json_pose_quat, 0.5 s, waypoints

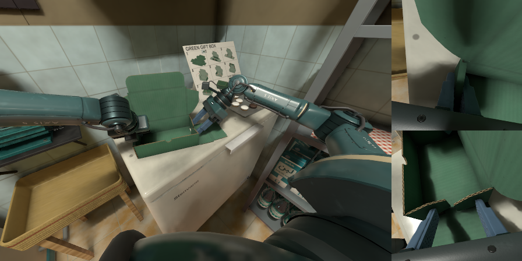R 479 -216 39, 15 69 -71, 98 -22 -1, 60. L 539 3 29, 59 -8 -80, -12 -99 0, 9. Base. Camera 106 -37 350, 70 -33 -63, -43 -90 0
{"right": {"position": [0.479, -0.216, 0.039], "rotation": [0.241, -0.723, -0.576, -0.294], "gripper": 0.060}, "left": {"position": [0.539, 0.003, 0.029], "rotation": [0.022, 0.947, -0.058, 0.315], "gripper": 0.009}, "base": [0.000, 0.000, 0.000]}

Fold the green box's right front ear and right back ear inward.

{"right": {"position": [0.484, -0.175, 0.038], "rotation": [0.257, -0.709, -0.583, -0.302], "gripper": 0.092}, "left": {"position": [0.539, 0.003, 0.024], "rotation": [0.021, 0.947, -0.056, 0.315], "gripper": 0.000}}
